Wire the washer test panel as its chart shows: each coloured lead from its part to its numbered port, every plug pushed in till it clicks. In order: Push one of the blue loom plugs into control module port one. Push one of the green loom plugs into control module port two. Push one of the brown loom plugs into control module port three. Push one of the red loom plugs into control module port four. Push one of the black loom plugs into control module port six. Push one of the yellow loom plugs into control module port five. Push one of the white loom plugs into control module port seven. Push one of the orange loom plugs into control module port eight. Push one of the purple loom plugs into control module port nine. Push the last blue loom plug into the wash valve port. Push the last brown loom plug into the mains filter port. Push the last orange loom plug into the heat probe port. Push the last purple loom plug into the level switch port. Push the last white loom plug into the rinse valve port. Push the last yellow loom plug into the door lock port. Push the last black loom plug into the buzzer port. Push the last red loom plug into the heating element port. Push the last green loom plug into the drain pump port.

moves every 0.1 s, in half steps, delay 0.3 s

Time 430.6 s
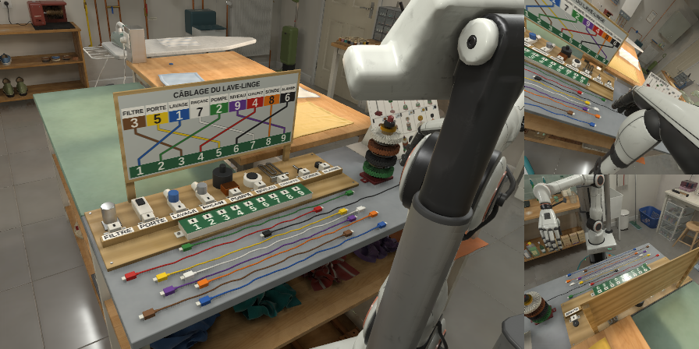C531 R612618463500600500468500595136t521485675i530648677m506649678r482650673l460647646e563557352

hold
Ri499500500m500498500
Ri497500500m500473498r500485502l500497502
Ri494500500m501437479r501441491l502469509
Ri493500499m502424446r502417458l509424494
Rm503447440r503432425l510415454
Rm502480459r502471436l506449436
Rm501496485r501495468l501487453
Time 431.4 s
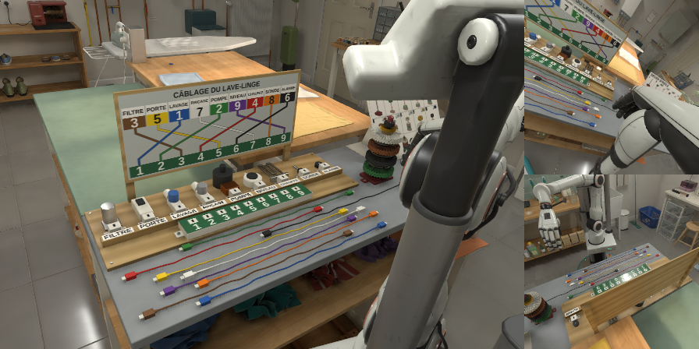C531 R612618463500600500468500595133t521485675i528648677m506629677r482638674l460644648e563557352

Rm500499491r501500493l500502483
Ri500501500r501500498l501502492
R473516512500498498500t500506501i500496500r500501498l501501495
R432538529501496496500t500511501i500490500
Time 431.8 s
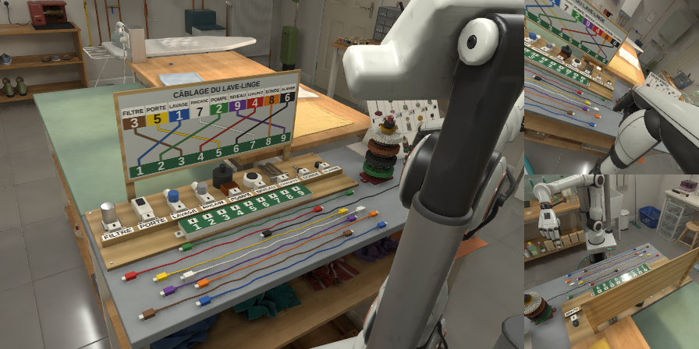C531 R612618463500600500468500595097t521484675i522643678m509562613r485557598l470553597e563557352

R406554540501494494500t500514501i500488500
R400556542503494495500t500513500i500489500
R398556540505494495500t500512500i500488500
R399554536507492496500t500513500i500489500
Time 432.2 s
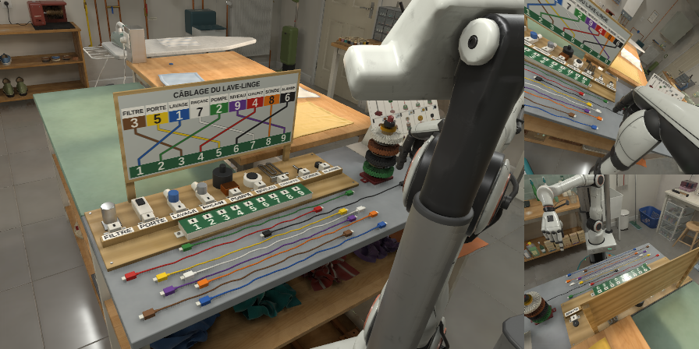C531 R608621465501600500467500594091t521488676i522640678m509561606r486557594l470555585e563557350

R399550528507492496500t500513500i500489500
R397546517507494496500t500511500i500488494
R396542504507494497500t500509498i500488488
R400536495507494497500t500509492i501489481
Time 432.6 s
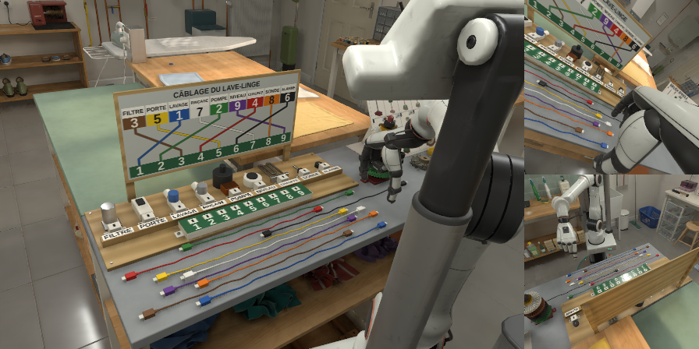C531 R584635475507600501462502592062t522508677i522621678m509561606r486557594l470555585e569558347

R402532489507494497500t501510484i502490485
R401532485505494497500t500506487i502490492
R401532485505494497500t500504491i501490498
R401532485505494497500t501507492i500494499
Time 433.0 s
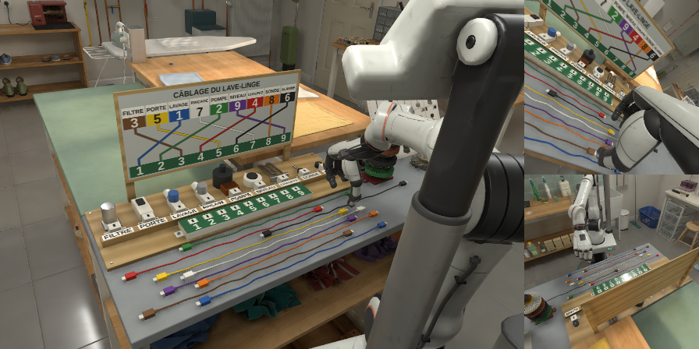C531 R564643477511599503458502591042t522520675i522606668m509561606r486557594l470555585e575558346

R399532484504494499500t502511494i500496500
R399532484504494499500t502510497
R401532485503494497500t501507499
R399532484503492497500t500497499i501497499m500501500
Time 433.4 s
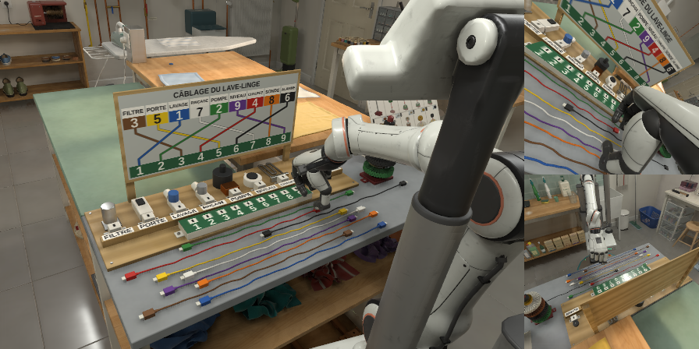C531 R543650475515599507454501589026t522530660i524593657m509561606r486557594l470555585e581557348

R425524488t500502497i502491496m500501497r500500497l500501497
R467510492t500502500i500499499m500501500r500500501l501500500
R495500497t500505499i500497499m500500499r500500499l501500499
Rt500501502i499504502m500500502r500500502l500500501
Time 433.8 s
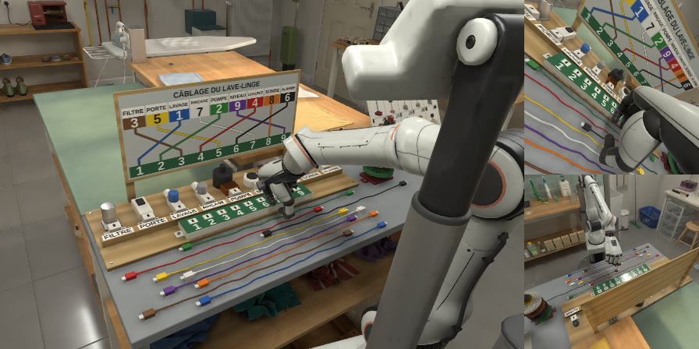C531 R519658471519598510450501587014t524541654i525591657m509561605r486557594l470555585e580556358

R502500500t500500501
Rr500500501l500500501
hold
hold
